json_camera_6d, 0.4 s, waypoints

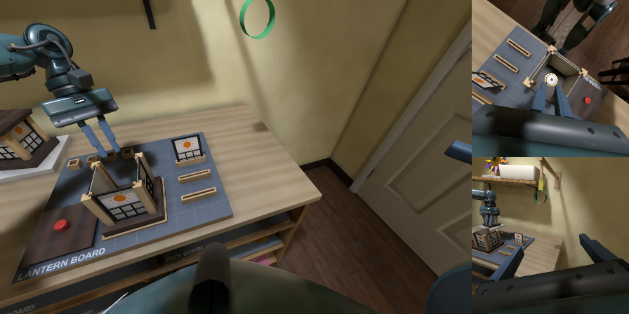R 322 -44 234, -57 -52 64, 77 -62 17, 110. L -285 -17 413, 30 88 36, -74 45 -50, 16. Base. Camera 477, 0 -72 -69
{"right": {"position": [0.322, -0.044, 0.234], "rotation": [-0.306, -0.588, -0.748, 0.766, -0.619, 0.174], "gripper": 0.110}, "left": {"position": [-0.285, -0.017, 0.413], "rotation": [0.603, 0.119, -0.789, -0.741, 0.452, -0.498], "gripper": 0.016}, "base": [0.000, 0.000, 0.000]}

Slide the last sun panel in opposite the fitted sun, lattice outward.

{"right": {"position": [0.322, -0.044, 0.234], "rotation": [-0.306, -0.588, -0.748, 0.765, -0.620, 0.174], "gripper": 0.110}, "left": {"position": [-0.242, -0.042, 0.460], "rotation": [0.831, -0.108, -0.546, -0.372, 0.622, -0.689], "gripper": 0.019}, "base": [0.000, 0.000, 0.000]}
